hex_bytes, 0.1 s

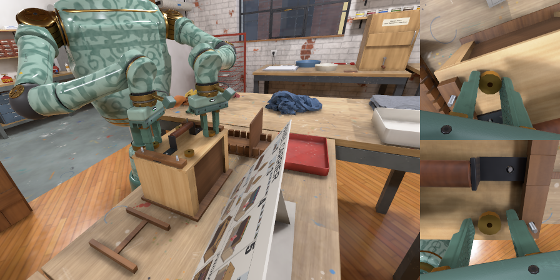R -186 268 523, -1 100 0, -24 0 -97, 42. L -16 267 579, 1 100 0, -87 0 -50, 27. Base. Camera 457, -3 46 89, 100 7 0

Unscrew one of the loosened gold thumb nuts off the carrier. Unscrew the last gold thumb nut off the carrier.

8008008008008008009F27FC8048077FB7F58019AA800800800
